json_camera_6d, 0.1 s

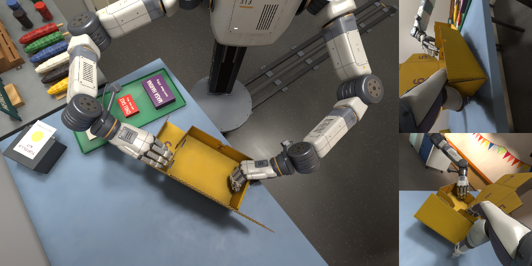R -141 51 637, 21 44 87, 91 25 -34, 96, tips 15 -10 124, 21 101 126, 4 103 126, -13 105 122, -28 103 103. L 137 177 705, -35 79 51, 92 38 4, 6, tips 14 -36 124, 21 -56 125, 4 -58 125, -13 -58 122, -27 -60 109. Base. Camera 1537, 5 -36 -93
{"right": {"position": [-0.141, 0.051, 0.637], "rotation": [0.366, -0.861, 0.352, 0.907, 0.246, -0.341], "gripper": 0.096, "thumb": [0.015, -0.010, 0.124], "index": [0.021, 0.101, 0.126], "middle": [0.004, 0.103, 0.126], "ring": [-0.013, 0.105, 0.122], "little": [-0.028, 0.103, 0.103]}, "left": {"position": [0.137, 0.177, 0.705], "rotation": [0.161, -0.485, 0.860, 0.923, 0.383, 0.042], "gripper": 0.006, "thumb": [0.014, -0.036, 0.124], "index": [0.021, -0.056, 0.125], "middle": [0.004, -0.058, 0.125], "ring": [-0.013, -0.058, 0.122], "little": [-0.027, -0.060, 0.109]}, "base": [0.000, 0.000, 0.000]}

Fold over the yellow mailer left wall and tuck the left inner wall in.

{"right": {"position": [-0.141, 0.051, 0.637], "rotation": [0.366, -0.861, 0.353, 0.907, 0.246, -0.341], "gripper": 0.096, "thumb": [0.015, -0.010, 0.124], "index": [0.021, 0.104, 0.125], "middle": [0.004, 0.103, 0.125], "ring": [-0.013, 0.105, 0.122], "little": [-0.028, 0.102, 0.104]}, "left": {"position": [0.136, 0.176, 0.702], "rotation": [0.154, -0.475, 0.866, 0.899, 0.431, 0.076], "gripper": 0.001, "thumb": [0.016, -0.046, 0.121], "index": [0.021, -0.052, 0.123], "middle": [0.004, -0.058, 0.124], "ring": [-0.013, -0.057, 0.121], "little": [-0.027, -0.060, 0.109]}, "base": [0.000, 0.000, 0.000]}
